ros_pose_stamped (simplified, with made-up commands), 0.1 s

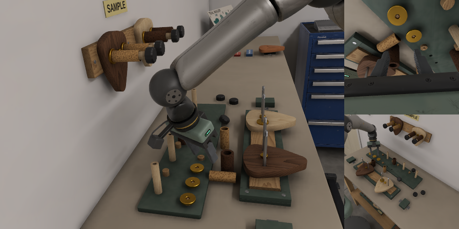R 545 161 84, -23 -35 -91, 85 -53 -1, 49. Base. Camera 430 763 482, 27 -87 -42, -96 -26 -9
pose: {position: {x: 0.5449, y: 0.1613, z: 0.0836}, orientation: {x: 0.855, y: 0.473, z: -0.189, w: 0.100}}
gripper: {position: 0.0485}
base: {forward: 0.0000, left: 0.0000, turn_left: 0.000}

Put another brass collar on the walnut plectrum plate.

pose: {position: {x: 0.5625, y: 0.1908, z: 0.0667}, orientation: {x: 0.849, y: 0.483, z: -0.187, w: 0.107}}
base: {forward: 0.0000, left: -0.0002, turn_left: 0.000}
